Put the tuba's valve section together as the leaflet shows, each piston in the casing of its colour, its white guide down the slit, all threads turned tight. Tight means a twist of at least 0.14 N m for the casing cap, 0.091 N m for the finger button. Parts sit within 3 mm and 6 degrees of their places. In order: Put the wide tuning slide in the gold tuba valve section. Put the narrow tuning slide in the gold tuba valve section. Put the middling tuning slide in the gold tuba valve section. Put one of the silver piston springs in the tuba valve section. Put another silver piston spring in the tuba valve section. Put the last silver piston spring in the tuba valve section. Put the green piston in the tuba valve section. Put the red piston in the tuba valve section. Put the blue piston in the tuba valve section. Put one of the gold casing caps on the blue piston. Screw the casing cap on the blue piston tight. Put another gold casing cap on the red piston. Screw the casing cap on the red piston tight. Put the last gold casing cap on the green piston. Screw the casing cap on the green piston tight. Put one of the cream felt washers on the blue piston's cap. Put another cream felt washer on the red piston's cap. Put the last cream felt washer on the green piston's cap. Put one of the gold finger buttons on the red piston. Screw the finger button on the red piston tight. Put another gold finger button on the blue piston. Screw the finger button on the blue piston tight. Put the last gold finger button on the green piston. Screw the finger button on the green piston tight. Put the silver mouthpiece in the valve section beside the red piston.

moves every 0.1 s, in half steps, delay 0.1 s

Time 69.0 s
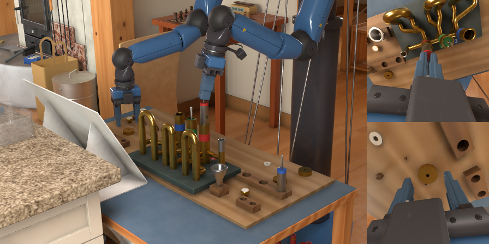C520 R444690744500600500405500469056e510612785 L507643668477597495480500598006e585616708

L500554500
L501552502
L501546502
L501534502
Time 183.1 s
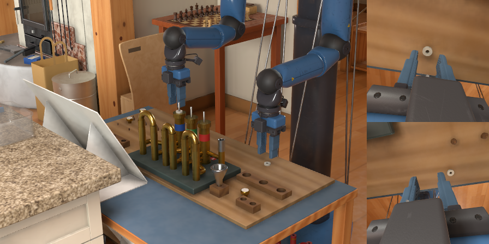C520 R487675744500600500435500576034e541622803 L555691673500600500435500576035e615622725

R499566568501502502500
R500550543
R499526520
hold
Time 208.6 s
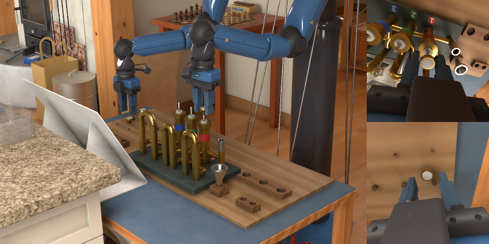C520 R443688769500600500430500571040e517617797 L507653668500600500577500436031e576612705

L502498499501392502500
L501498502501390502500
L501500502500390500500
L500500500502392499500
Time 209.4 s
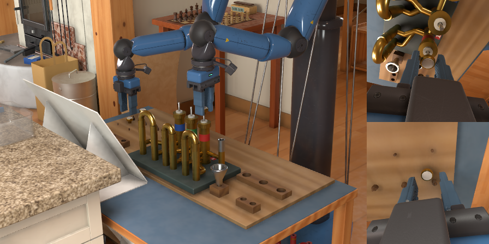C520 R443688769500600500430500571040e517617797 L507653668500600500556500583031e576612705

L500498500500390500500
L501498502500390500500
L500500500500390500500
L500500500501392502500
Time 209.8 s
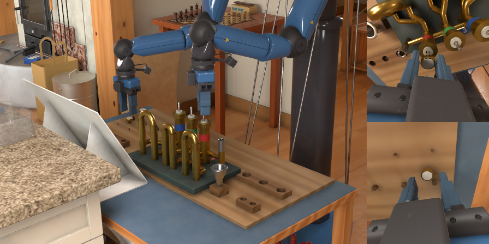C520 R443688769500600500430500571040e517617797 L507652668500600500475500597031e576612705

L500500500501392502500
L501500502502390499500
L500498500502390499500
L500498500500392500500
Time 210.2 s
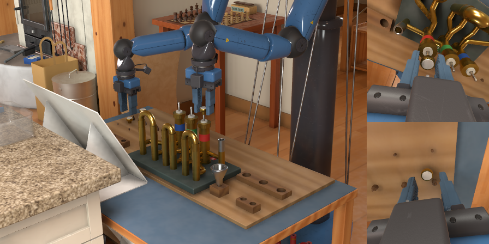C520 R443688769500600500430500571040e517617797 L507653668500600500411500546031e576612705

L500500500500390500500
L500500500500390500500
L500500500500398500470
L501500502500438500500
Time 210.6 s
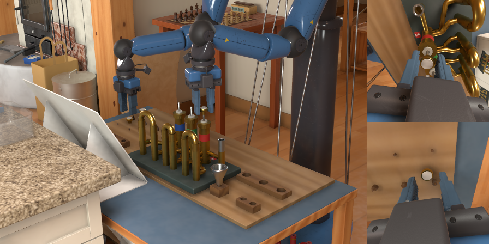C520 R443688769500600500430500571040e517617797 L507653668500600500406500465031e576611705

L501500502500480500500
hold
hold
hold
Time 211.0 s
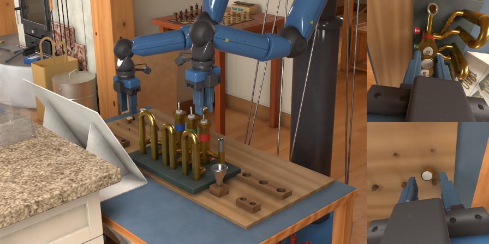C520 R443688769500600500430500571040e517617797 L507653669500600500420500440024e576611705

L500498500500508500500
L500498500500546500500
L500500500500588500500
L502500499500606500500
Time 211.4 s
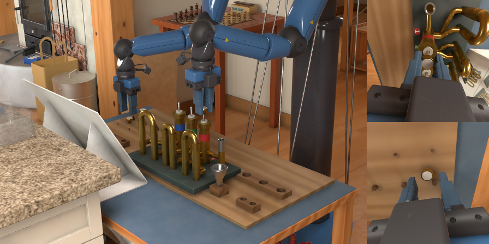C520 R443688769500600500430500571040e517617797 L507653669500600500412500453024e576611705

L502500499500608500500
L500500500500608500500
L500500500500610500500
L500500500500610500500
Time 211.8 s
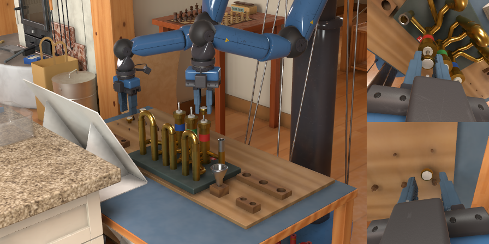C520 R443688769500600500430500571040e517617797 L507653669500600500406500533024e576611705

L500500500500610500500
L500500500500610500500
L502500499500610500500
L502500499500610500500
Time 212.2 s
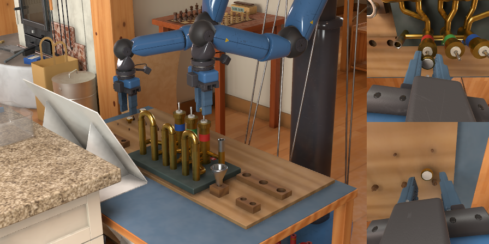C520 R443688769500600500430500571040e517617797 L507653669500600500462500593024e576611705

L500500500500608500500
L500500500498608501500
L500500500498610501500
L500500500500610500500
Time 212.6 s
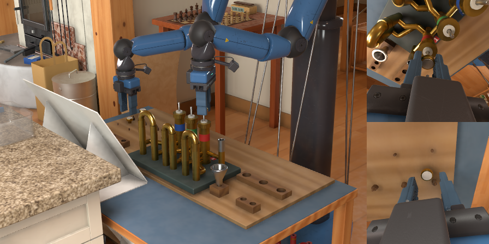C520 R443688769500600500430500571040e517617797 L507653669500600500543500590024e576612705

L500500500500610500500
L502500499500610500500
L502498499500610500500
L500498500500610500500
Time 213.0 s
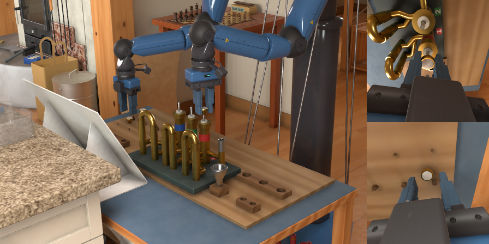C520 R443688769500600500430500571040e517617797 L507653669500600500596500527024e576612705

L500500500498610501500
L500500500498608501500
L500500500500602500500
L500500500500564500500
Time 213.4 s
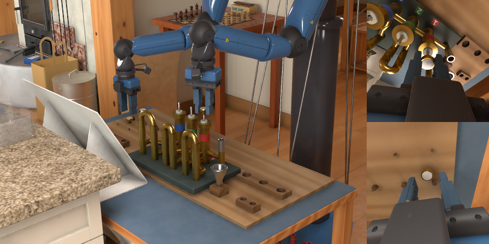C520 R443688769500600500430500571040e517617797 L507653669500600500585500447024e576612705

hold
hold
L502498499500500500500
hold
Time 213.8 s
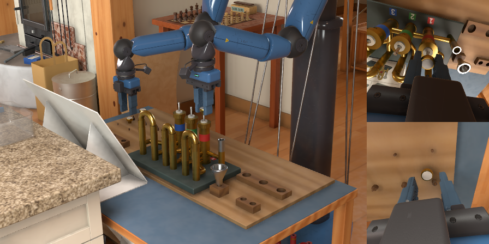C520 R443688769500600500430500571040e517617797 L507653669500600500566500425024e576612705

L500500500500500500510
L500500500500500500507
hold
hold
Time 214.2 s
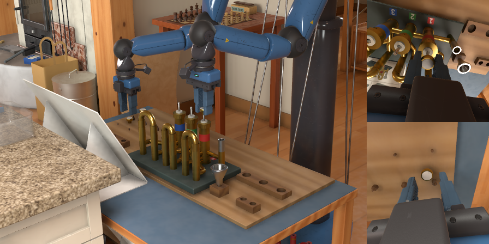C520 R443688769500600500430500571040e517617797 L507653668500600500566500425024e576612705

hold
hold
L500498500500492500500
L500498500500454500500
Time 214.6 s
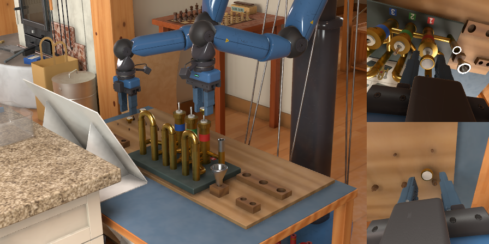C520 R443688769500600500430500571040e517617797 L507653668500600500567500426031e576612705

L500500500500412500500
L500500500500394500500
L500500500500390500500
L500500500500392500500
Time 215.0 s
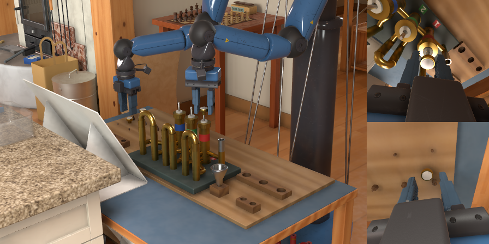C520 R443688769500600500430500571040e517617797 L507653668500600500598500482031e576611705

L501500502500390500500
L503500501500390500500
L500498500500390500500
L500498500500390500500
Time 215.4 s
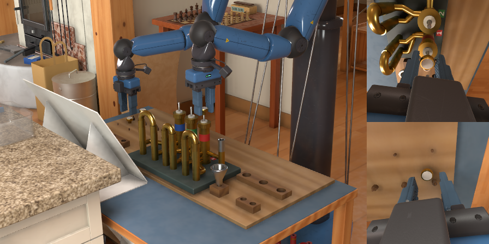C520 R443688769500600500430500571040e517617797 L507653668500600500579500561031e577612705

L500498500500392500500
L500500500500392500500
L500500500501390502500
L500500500501390502500
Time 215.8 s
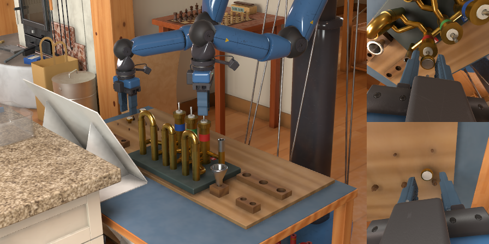C520 R443688769500600500430500571040e517617797 L507653668500600500507500600031e576612705

L502500499502390499500
L500498500502390499500
L501498502500390500500
L501500502500392500500
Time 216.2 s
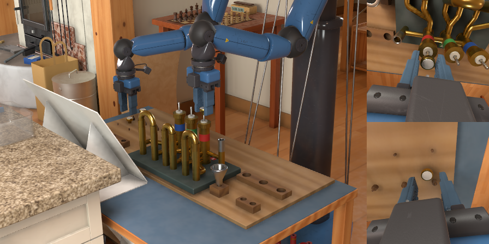C520 R443688769500600500430500571040e517617797 L507653668500600500430500571031e576611705

L500500500500392500500
L500500500500390500500
L500500500500390500500
L500500500501390502500
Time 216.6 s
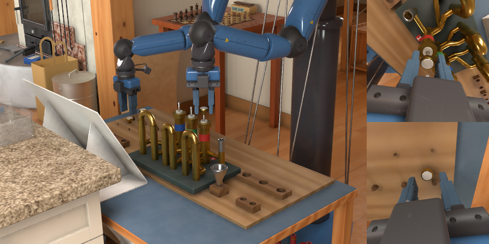C520 R443688769500600500430500571040e517617797 L507653668500600500400500495031e576611705

L500498500501398502470
L501498502500438500500
L500500500500478500500
L500500500
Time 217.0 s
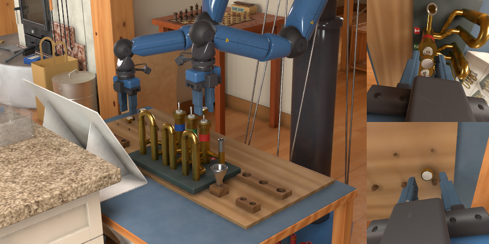C520 R443688769500600500430500571040e517617797 L507653668500600500420500440028e576612705

hold
hold
L500500500500508500500
L500500500500548500500
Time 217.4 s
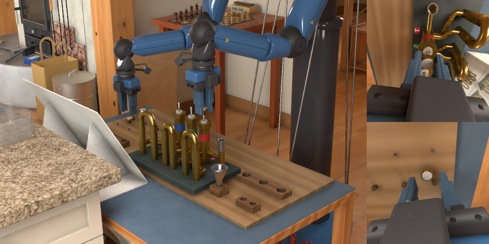C520 R443688769500600500430500571040e517617797 L507653668500600500420500440024e576612705

L500500500500590500500
L500500500500606500500
L500500500498608501500
L502500499498610501500
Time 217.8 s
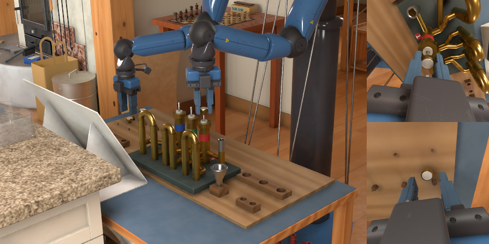C520 R443688769500600500430500571040e517617797 L507653668500600501400500502024e576611705

L500500500500610500500
L500500500500608500500
L500500500498610501500
L500500500498610501500
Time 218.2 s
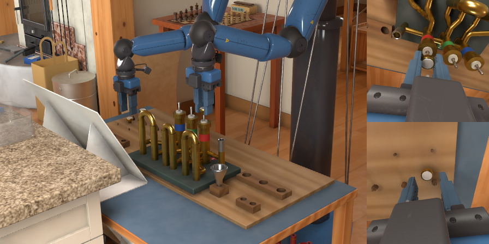C520 R443688769500600500430500571040e517617797 L507653669500600501435499576024e576612705

L500500500498610501500
L500500500500610500500
L500500500500610500500
L502500499498610501500
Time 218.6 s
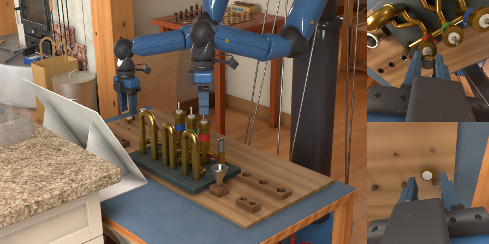C520 R443688769500600500430500571040e517617797 L507653669500600501514499599024e576612705

L502500499498610501500
L500500500498608501500
L499500498500608500500
L499500498500610500500
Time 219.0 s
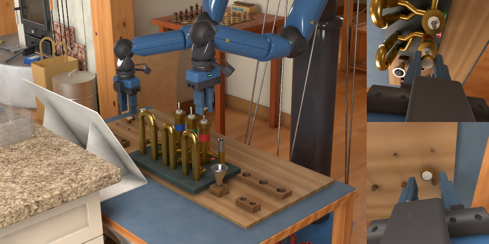C520 R443688769500600500430500571040e517617797 L507653669500600500583500556024e577612705

L500500500498610501500
L500500500498610501500
L500500500498610501500
L500500500501610502500
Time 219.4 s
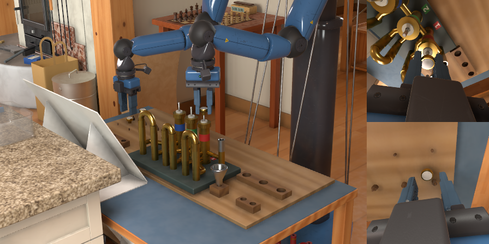C520 R443688769500600500430500571040e517617797 L507653669500600500597500475024e576611705

L500500500501602502500
L500500500500562500500
L500500500500522500500
hold
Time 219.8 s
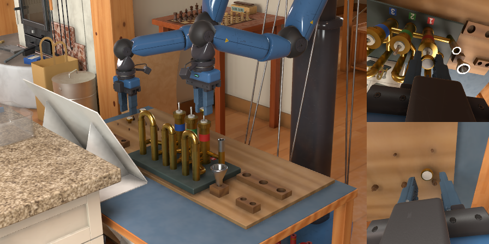C520 R443688769500600500430500571040e517617797 L507653668501600500566500425024e576611705

hold
L500500500501498502510
L500500500501500502506
hold
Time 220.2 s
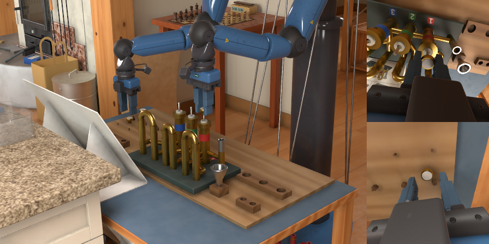C520 R443688769500600500430500571040e517617797 L507653668500600500566500425024e576611705

hold
hold
hold
L500498500500492500500
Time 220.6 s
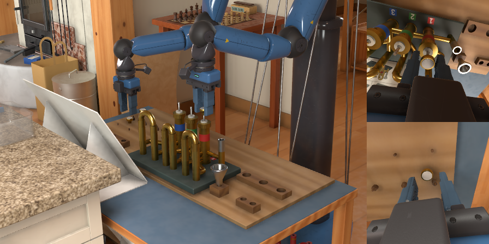C520 R443688769500600500430500571040e517617797 L507653668500600500566500425030e576612705

L500498500500452500500
L500500500500410500500
L500500500500392500500
L503500501500390500500
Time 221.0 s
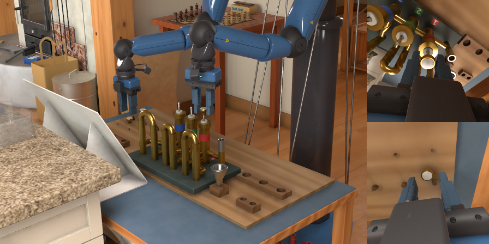C520 R443688769500600500430500571040e517617797 L507653668500600500593500462030e576612705

L501500502500388500500
L500500500500388500500
L500498500500390500500
L500498500502390499500
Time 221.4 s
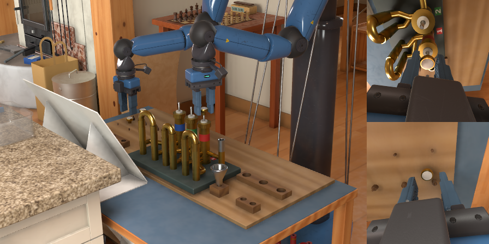C520 R443688769500600500430500571040e517617797 L507653668500600500589500545030e577612705

L500500500502388499500
L500500500500388500500
L500500500500388500500
L500498500500388500500
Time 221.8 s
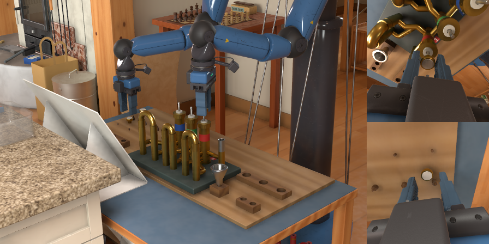C520 R443688769500600500430500571040e517617797 L507653668500600500524500597030e576612705

L500498500500388500500
L501500502500390500500
L501500502500390500500
L502500499501388502500
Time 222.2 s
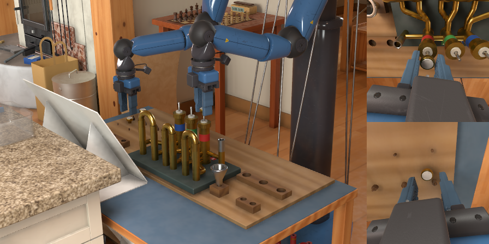C520 R443688769500600500430500571040e517617797 L507653669500600500443500582030e576612705

L502500499501388502500
L500500500500390500500
L500498500500390500500
L500498500500388500500
